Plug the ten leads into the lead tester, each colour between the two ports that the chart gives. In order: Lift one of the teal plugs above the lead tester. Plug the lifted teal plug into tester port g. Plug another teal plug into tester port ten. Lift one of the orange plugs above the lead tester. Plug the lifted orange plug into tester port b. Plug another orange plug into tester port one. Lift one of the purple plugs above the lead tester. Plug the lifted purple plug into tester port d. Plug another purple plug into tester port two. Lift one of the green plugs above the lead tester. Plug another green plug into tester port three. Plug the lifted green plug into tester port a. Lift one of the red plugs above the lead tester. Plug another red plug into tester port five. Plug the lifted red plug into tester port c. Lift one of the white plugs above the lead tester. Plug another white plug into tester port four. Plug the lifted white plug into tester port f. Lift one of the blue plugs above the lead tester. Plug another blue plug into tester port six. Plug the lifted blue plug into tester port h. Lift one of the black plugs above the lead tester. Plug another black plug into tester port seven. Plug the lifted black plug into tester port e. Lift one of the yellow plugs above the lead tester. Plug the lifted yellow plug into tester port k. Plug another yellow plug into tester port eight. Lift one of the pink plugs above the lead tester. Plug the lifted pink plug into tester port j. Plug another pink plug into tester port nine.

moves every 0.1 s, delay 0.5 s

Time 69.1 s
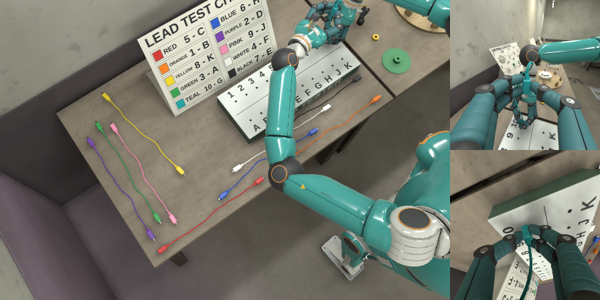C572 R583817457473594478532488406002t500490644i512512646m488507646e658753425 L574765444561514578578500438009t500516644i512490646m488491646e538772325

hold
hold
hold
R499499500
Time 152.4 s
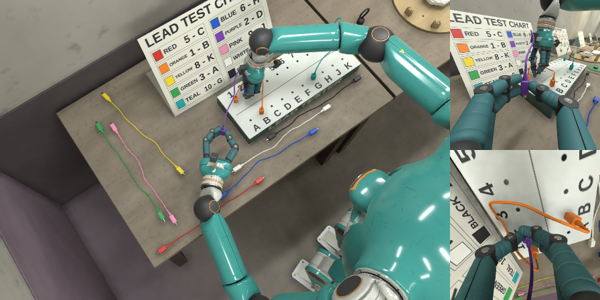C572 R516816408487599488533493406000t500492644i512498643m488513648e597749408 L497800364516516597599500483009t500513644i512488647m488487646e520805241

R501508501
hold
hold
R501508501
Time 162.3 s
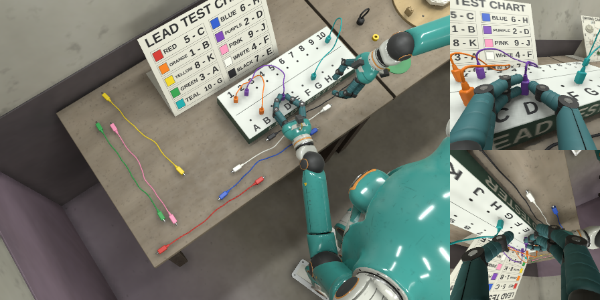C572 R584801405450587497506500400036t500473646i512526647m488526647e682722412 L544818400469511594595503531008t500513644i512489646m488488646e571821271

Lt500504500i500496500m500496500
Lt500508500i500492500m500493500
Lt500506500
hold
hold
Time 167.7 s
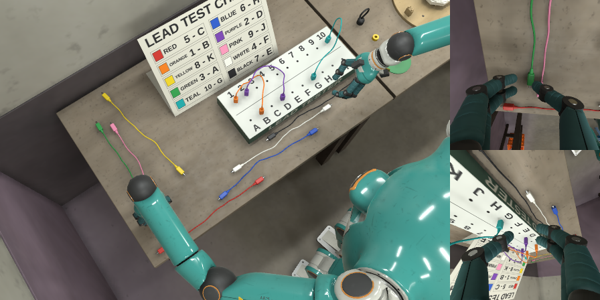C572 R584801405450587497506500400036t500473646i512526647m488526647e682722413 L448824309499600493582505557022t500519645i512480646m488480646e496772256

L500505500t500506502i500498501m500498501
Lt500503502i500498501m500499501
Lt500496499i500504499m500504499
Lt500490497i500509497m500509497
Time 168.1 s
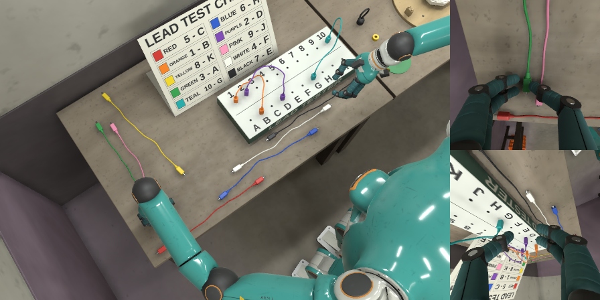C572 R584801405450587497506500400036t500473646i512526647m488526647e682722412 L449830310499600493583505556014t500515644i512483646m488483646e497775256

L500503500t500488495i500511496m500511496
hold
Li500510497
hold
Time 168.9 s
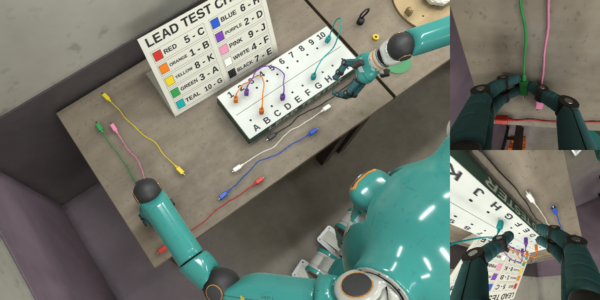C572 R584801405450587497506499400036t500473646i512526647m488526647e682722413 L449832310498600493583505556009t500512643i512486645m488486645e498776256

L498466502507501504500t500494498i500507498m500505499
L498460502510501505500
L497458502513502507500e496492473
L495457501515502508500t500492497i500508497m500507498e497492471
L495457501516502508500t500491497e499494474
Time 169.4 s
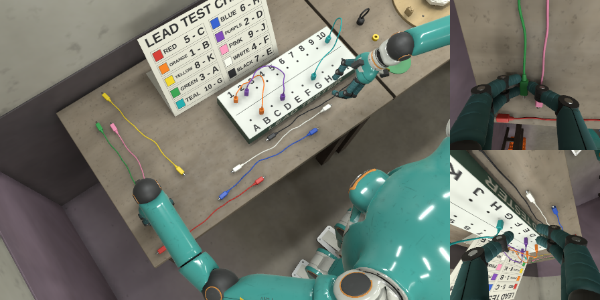C572 R584801405450587497506499400036t500473646i512526647m488526647e682722413 L448829310497600495583505556009t500512643i512486646m488486645e497776255

L495457503517502508500t500492497i500507497m500506498e501495477
L496457503517502508500
L496458504517502508500
L497459504516502508500
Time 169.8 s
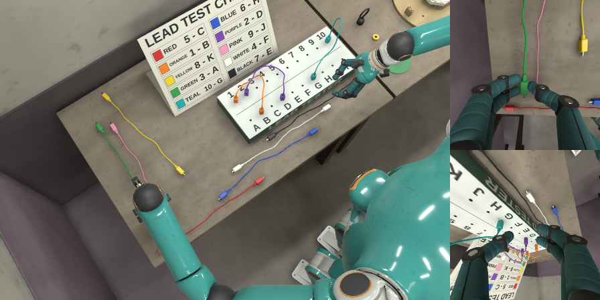C572 R584801405450587497506499400036t500473646i512526647m488526647e682722412 L447811311487598512584504555010t500512644i512486646m488486646e496773246

L497459504516502509500
L497459503517502509500
L497459503517502508500
L497458503517503508500
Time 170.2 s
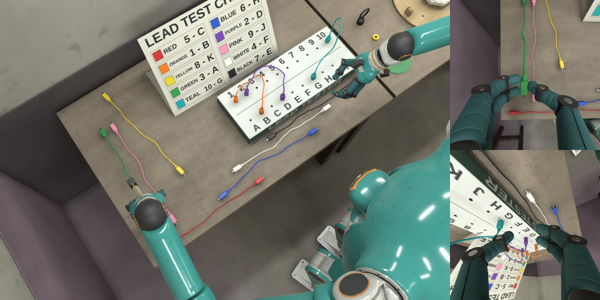C572 R584801405450587497506500400036t500473646i512526647m488526647e682722412 L445792313476590536585502553009t500512644i512486646m488486646e496770236

L498459503516503509500
L500461504516504508500
L504461506515506507500
L508464507514507506500
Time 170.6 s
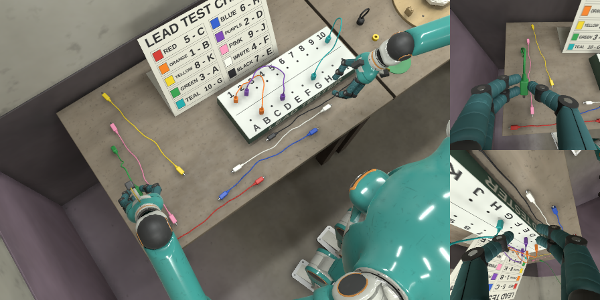C572 R584801405450587497506499400036t500473646i512526647m488526647e682722413 L443774315466575557586500551009t500512644i512486646m488486646e498770229

L514469508512510505500
L520475508510513504500
L525480510509515503500
L529485512508516501500
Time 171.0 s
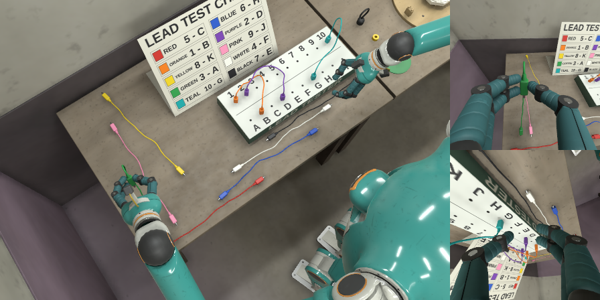C572 R584801405450587497506500400036t500473646i512526647m488526647e682722412 L442758316462557573588500547009t500512644i512486646m488486646e499772227

L533490513507517500500
L536495514506518500500
L537498515505519500500
L537500516505519500500
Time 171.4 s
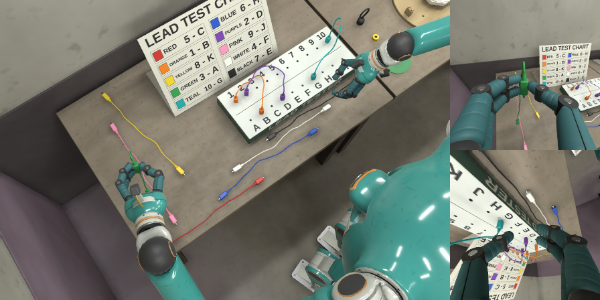C572 R584801405450587497506500400036t500473646i512526647m488526647e682722412 L450743321472538588595500531009t500512644i512486646m488486646e499773228

R498500498 L537501516505518500500
R495501495500499500500 L538502515505518499500
R491502491501497499500 L538502516504518499500
R487503487501495498500 L538503518504518499500
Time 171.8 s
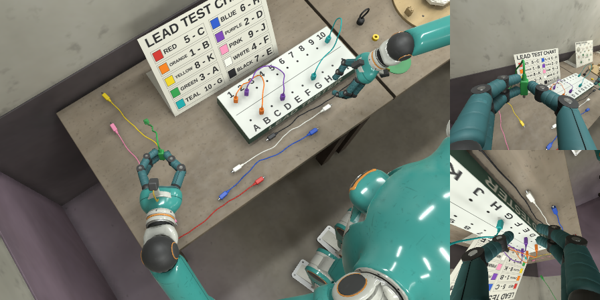C572 R584801405450587497506500400036t500473646i512526647m488526647e682722413 L465739327495529596600499505009t500512644i512486646m488486646e500777232

R483504484500495498500 L539503522503517499500
R481505482500494499500e476514512 L540504525502516499500
R480505481500494499500 L540503528502515500500
R480506481500494498500 L541504530502514500500i500508497m500505498
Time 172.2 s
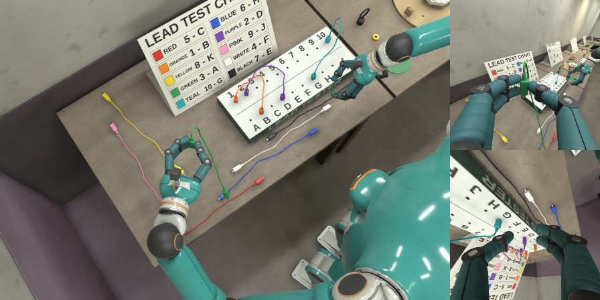C572 R582801403451587496507500400036t500473646i512526647m488526647e681723413 L482739334522522595598499478009t500512644i512486646m488486646e501781239

R480507481500494498500 L542504532502514499500
R480506481500494498500 L542503532501514499500
R483505484501495498500 L539503530501512499500
R487503488501496499500 L535503526501510499500
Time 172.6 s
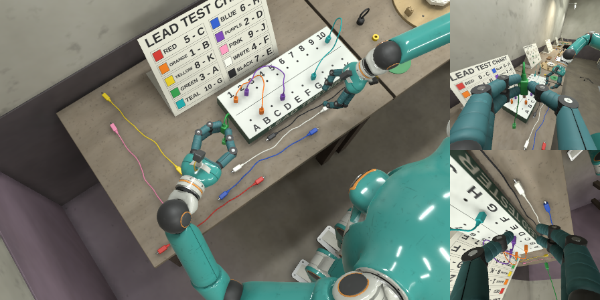C572 R575803396453588493516500401036t500473646i512526647m488526647e673729418 L500740344545518588589499455009t500512644i512486646m488486646e502784249

R492502492500497500500 L529503522500509500500
R495502495500498500500 L524502519500508500500
L519502515501506500500
L515502511501504500500
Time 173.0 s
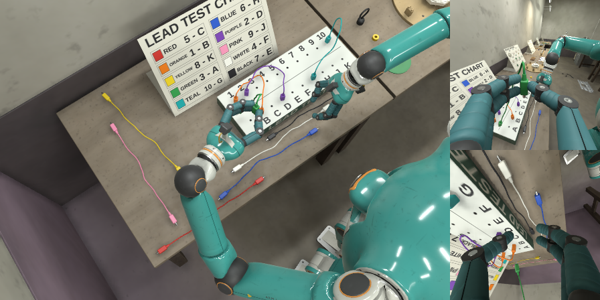C572 R567806387457590489524500403036t500473646i512526647m488526647e661737422 L518741358562515577578500437009t500512644i512486646m488486646e504785264

L510501508500503500500
L506500505
L503500502
hold
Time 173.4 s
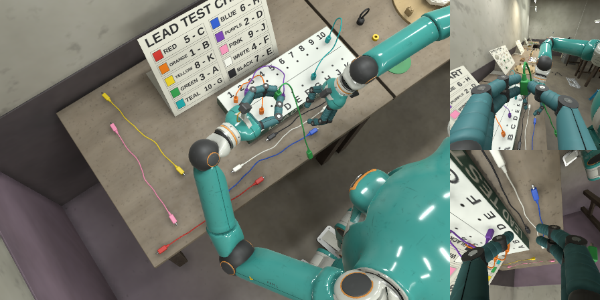C572 R563807384458590488528500404036t500473646i512526647m488526647e654740423 L530743367572515568569500427009t500512644i512486646m488486646e507785275

L500500500
hold
hold
hold
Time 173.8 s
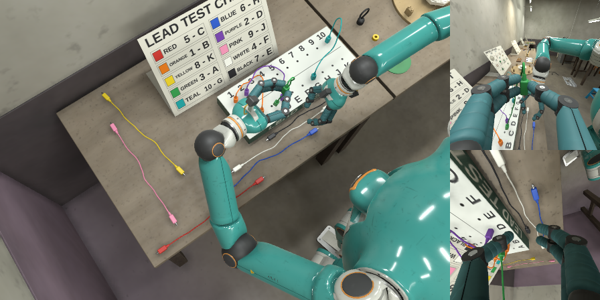C572 R563807384458590488528500404036t500473646i512526647m488526647e654740423 L534743370574514565566500425009t500512644i512486646m488486646e509784279

Lt500491496m500505499
hold
hold
hold
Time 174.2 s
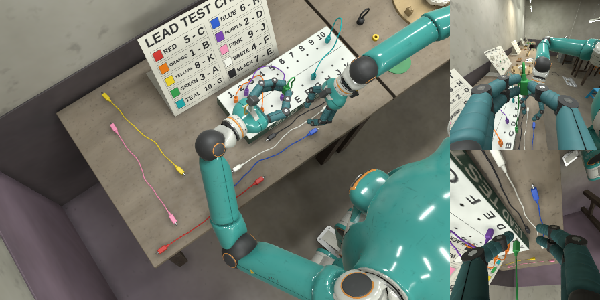C572 R563807384458590488528500404036t500473646i512526647m488526647e654740423 L534743370574514565566500425009t500512644i512486646m488486646e509784279

hold
hold
hold
hold
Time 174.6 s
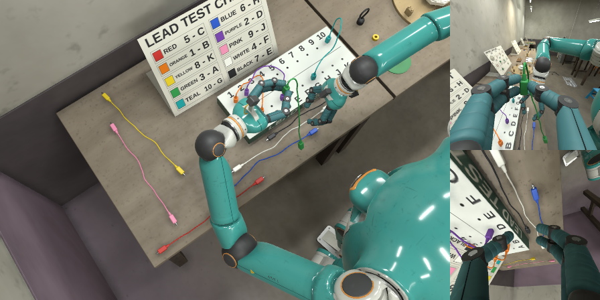C572 R563807384458590488528500404036t500473646i512526647m488526647e654740423 L534743370574514565566500425009t500512644i512486646m488486647e509784279

hold
hold
hold
hold
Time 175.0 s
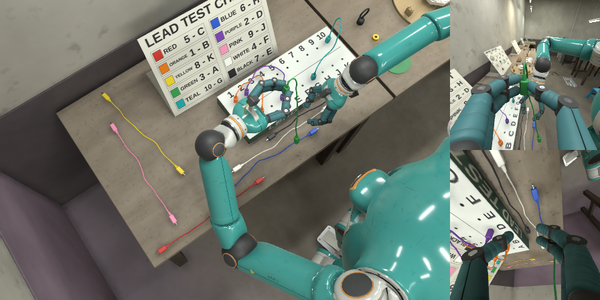C572 R563807384458590488528500404036t500473646i512526647m488526647e654740423 L534743370574514565566500425009t500512644i512486646m488486647e509784279

hold
hold
hold
hold
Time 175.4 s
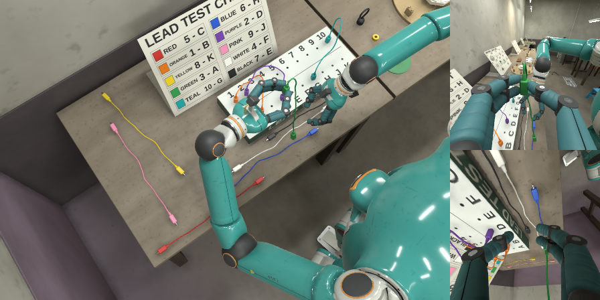C572 R563807384458590488528500404036t500473646i512526647m488526647e654740423 L534743370574514565566500425009t500512644i512486646m488486647e509784279

hold
hold
hold
hold
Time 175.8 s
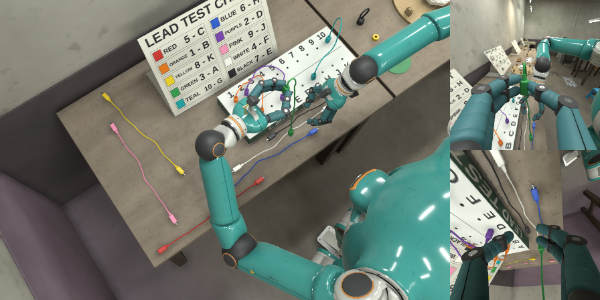C572 R563807384458590488528500404036t500473646i512526647m488526647e654740423 L534743370574514565566500425009t500512644i512486646m488486647e509784279

hold
hold
hold
hold
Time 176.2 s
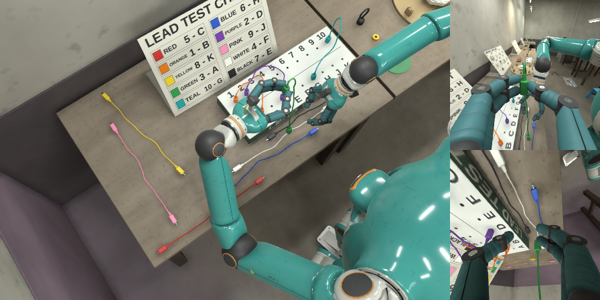C572 R563807384458590488528500404036t500473646i512526647m488526647e654740423 L534743370574514565566500425009t500512644i512486646m488486647e509784279

hold
hold
hold
hold
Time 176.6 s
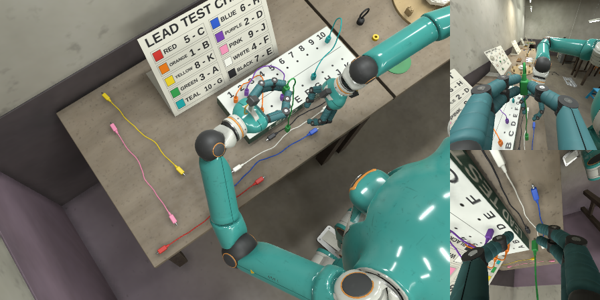C572 R563807384458590488528500404036t500473646i512526647m488526647e654740423 L534743370574514565566500425009t500512644i512486646m488486647e509784279

hold
hold
hold
hold
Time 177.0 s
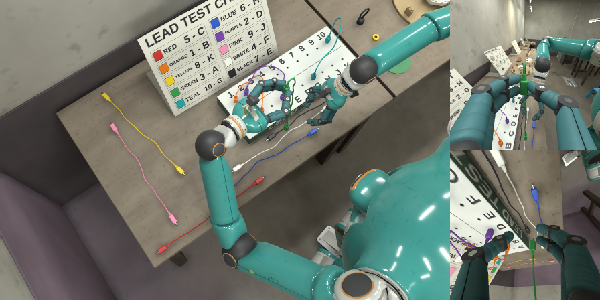C572 R563807384458590488528500404036t500473646i512526647m488526647e654740423 L534743370574514565566500425009t500512644i512486646m488486647e509784279

hold
hold
hold
hold
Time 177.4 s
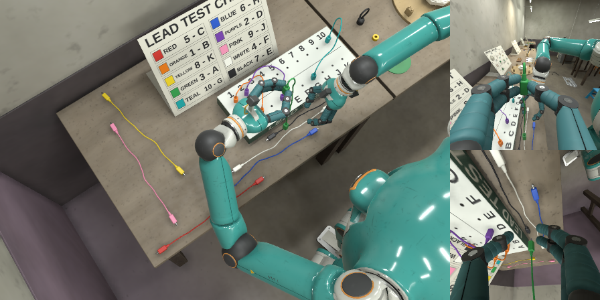C572 R563807384458590488528500404036t500473646i512526647m488526647e654740423 L534743370574514565566500425009t500512644i512486646m488486647e509784279

hold
hold
hold
hold
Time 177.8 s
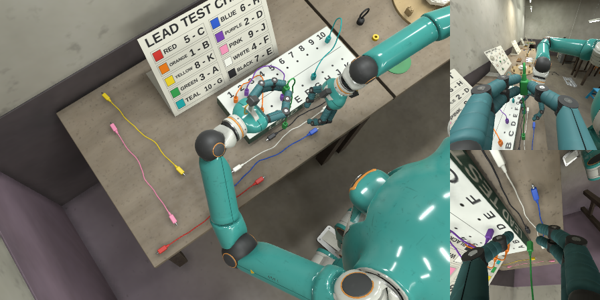C572 R563807384458590488528500404036t500473646i512526647m488526647e654740423 L534743370574514565566500425009t500512644i512486646m488486647e509784279

hold
hold
hold
hold
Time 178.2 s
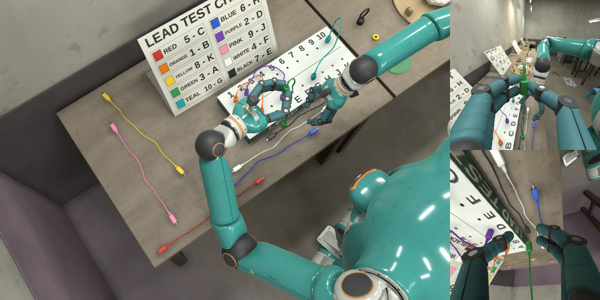C572 R563807384458590488528500404036t500473646i512526647m488526647e654740423 L534743370574514565566500425009t500512644i512486646m488486647e509784279

hold
R497500499500499499500
R494501498500498498500t500501500i500499500m500499500
R488502497499497497500
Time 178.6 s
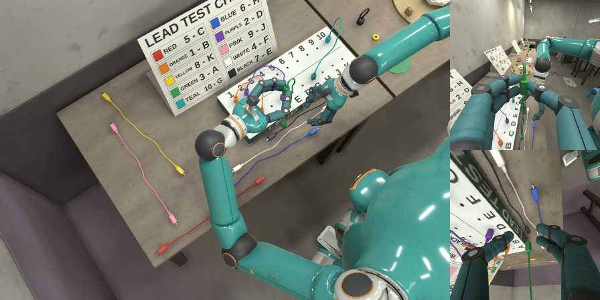C572 R563807384458590488528500404036t500473646i512526647m488526647e654740423 L534743370574514565566500425009t500512644i512486646m488486647e509784279

R482503496499495497500
R479504495499494496500t500501500i500499500m500499500
R477505493499494496500t500503500i500497500m500497500
R476505492500496497500t500505499i500496499m500496499
R476504492500498498500t500503500i500496500m500496500
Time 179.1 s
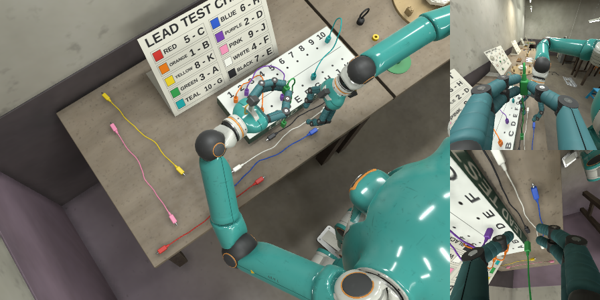C572 R562807384459590487529500404036t500473646i512526647m488526647e652741423 L534743370574514565566500425009t500512644i512486646m488486647e509784279

R480503492t500503499i500497499m500497499
R484502494t500507498i500494499m500494499
R489501496t500502500i500499500m500499500 L500500500
R494500497t500505499i500496499m500496499
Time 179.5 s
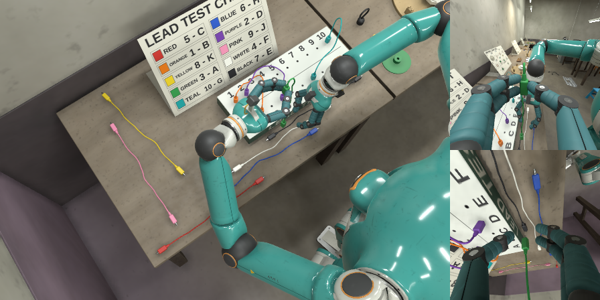C572 R554809381466592483537496407033t500474646i512525647m488524647e640744424 L534743370574514565566500425009t500512644i512486646m488486647e509784279

R497500499t500497502i500501501m500502501
R499500500t500497501
Rt500497501i500502501m500502501
Rt500499500i500500501m500499500
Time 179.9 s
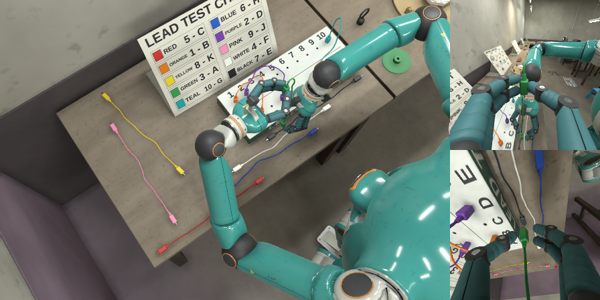C572 R545810378468593482539495408023t500479645i512520646m488520646e630748422 L534743370574514565566500425009t500512644i512486646m488486647e509784279

Rt500501500i500499500m500499500
Rt500504500i500495500m500496500
Rt500505500i500494499m500495500
Rt500505500i500494500m500495500
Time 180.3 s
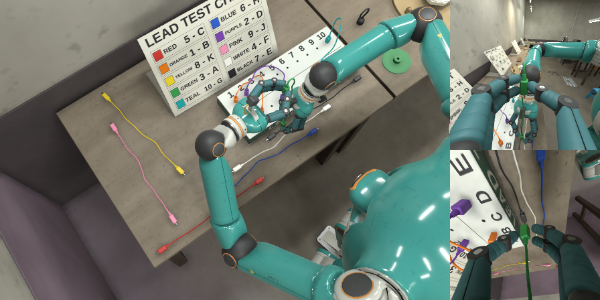C572 R543810377468593482538496408022t500480645i512519646m488519646e628748422 L534743370574514565566500425009t500512644i512486646m488486647e509784279

Rt500505500i500495500m500495500
Rt500505500i500495500m500495500
Rt500505500i500494500m500495500
Rt500499500i500499500m500495500
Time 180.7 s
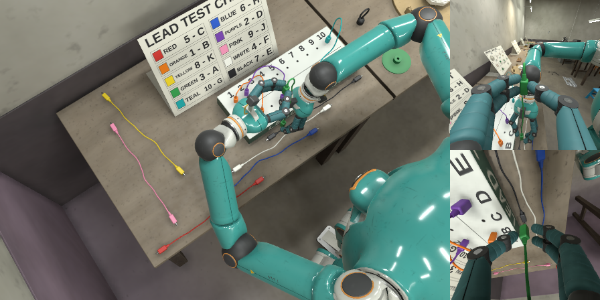C572 R543810377468593482538496408019t500481645i512517647m488518647e628748422 L534743370574514565566500425009t500512644i512486646m488486647e509784279

Rm500494500
Rm500494499
Rt500506498i500495498m500498499
Rt500512495i500490496m500495496
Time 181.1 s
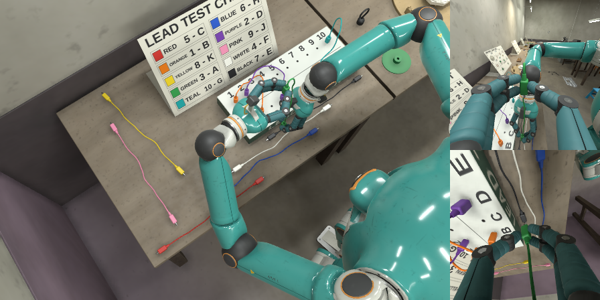C572 R543810377468593482538496408009t500486646i512512647m488512647e628748422 L534743370574514565566500425009t500512644i512486646m488486647e509784279

Rt500517493i500486494m500491495
Rt500511496i500488496m500493497
Ri500487495m500496498
R500499501m500497499 L499501500
